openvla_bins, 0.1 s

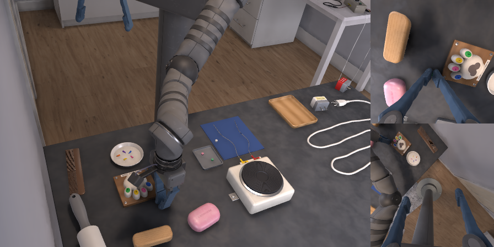R -220 -278 918, -10 74 67, -97 -20 9, 124. L -59 209 903, -11 75 65, -51 -61 61, 2. Camera 773, 9 -74 -67

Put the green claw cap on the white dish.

128 128 128 128 128 128 255 129 128 128 128 127 127 2
